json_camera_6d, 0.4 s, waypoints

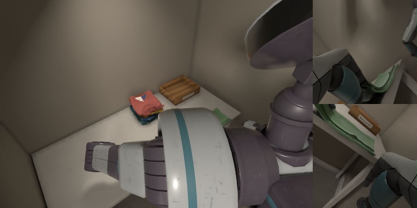R 548 197 1189, 4 58 81, -46 -71 53, 16, tips 21 33 154, 23 84 155, 9 54 93. L 296 143 1128, 21 -5 98, -37 92 13, 0, tips 22 -41 154, 25 -62 154, 9 -56 78. Base. Camera 1701, -2 -73 -68
{"right": {"position": [0.548, 0.197, 1.189], "rotation": [-0.886, 0.395, -0.242, -0.462, -0.712, 0.529], "gripper": 0.016, "thumb": [0.021, 0.033, 0.154], "index": [0.023, 0.084, 0.155], "middle": [0.009, 0.054, 0.093]}, "left": {"position": [0.296, 0.143, 1.128], "rotation": [0.905, 0.389, -0.171, -0.371, 0.920, 0.129], "gripper": 0.000, "thumb": [0.022, -0.041, 0.154], "index": [0.025, -0.062, 0.154], "middle": [0.009, -0.056, 0.078]}, "base": [0.000, 0.000, 0.000]}

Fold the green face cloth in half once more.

{"right": {"position": [0.548, 0.196, 1.189], "rotation": [-0.887, 0.394, -0.242, -0.461, -0.712, 0.529], "gripper": 0.016, "thumb": [0.022, 0.033, 0.154], "index": [0.024, 0.085, 0.155], "middle": [0.008, 0.054, 0.093]}, "left": {"position": [0.298, 0.134, 1.126], "rotation": [0.894, 0.414, -0.172, -0.403, 0.910, 0.094], "gripper": 0.000, "thumb": [0.025, -0.070, 0.144], "index": [0.031, -0.036, 0.143], "middle": [0.009, -0.055, 0.079]}, "base": [0.000, 0.000, 0.000]}
